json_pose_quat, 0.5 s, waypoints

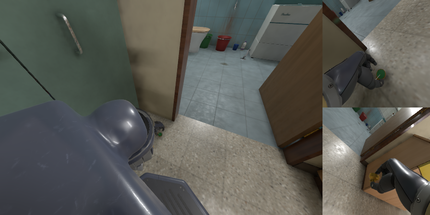R 440 -413 439, 41 -9 -91, 85 40 34, 12, tips 16 29 124, 15 65 125, 7 45 63, -10 43 56, -22 41 51. L 362 494 69, 1 -14 -99, -100 -8 0, 34, tips 15 -13 124, 15 -80 125, 6 -43 74, -10 -40 66, -22 -39 59. Base. Head 55 45. Camera 78 67 889, 40 58 -71, 82 -57 0
{"right": {"position": [0.440, -0.413, 0.439], "rotation": [0.201, 0.544, 0.811, 0.077], "gripper": 0.012, "thumb": [0.016, 0.029, 0.124], "index": [0.015, 0.065, 0.125], "middle": [0.007, 0.045, 0.063], "ring": [-0.010, 0.043, 0.056], "little": [-0.022, 0.041, 0.051]}, "left": {"position": [0.362, 0.494, 0.069], "rotation": [0.049, 0.733, -0.677, 0.054], "gripper": 0.034, "thumb": [0.015, -0.013, 0.124], "index": [0.015, -0.080, 0.125], "middle": [0.006, -0.043, 0.074], "ring": [-0.010, -0.040, 0.066], "little": [-0.022, -0.039, 0.059]}, "base": [0.000, 0.000, 0.000], "head": [0.961, 0.786]}

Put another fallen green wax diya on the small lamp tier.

{"right": {"gripper": 0.000, "thumb": [0.016, 0.043, 0.120], "index": [0.017, 0.052, 0.121], "ring": [-0.010, 0.044, 0.056], "little": [-0.021, 0.040, 0.051]}, "left": {"position": [0.363, 0.498, 0.057], "rotation": [0.124, 0.837, -0.491, 0.208], "little": [-0.021, -0.039, 0.059]}}
